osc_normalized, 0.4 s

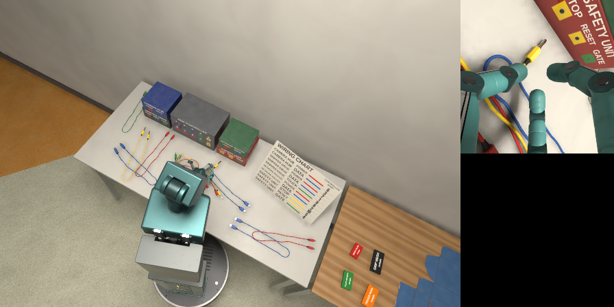R 460 -36 856, 71 -43 -56, -21 -88 42, 25, tips 0 -21 153, 18 10 152, -18 11 152. Base. Camera -265 -141 2449, 47 0 -88, 15 -99 8

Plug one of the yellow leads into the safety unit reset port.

[0.212, -0.119, -0.013, -0.001, 0.006, -0.007, 0.66, 0.000, 0.000, 0.000, 0.000, 0.000, 0.000, 0.000, 0.000, 0.000, 0.000, 0.000, 0.000]
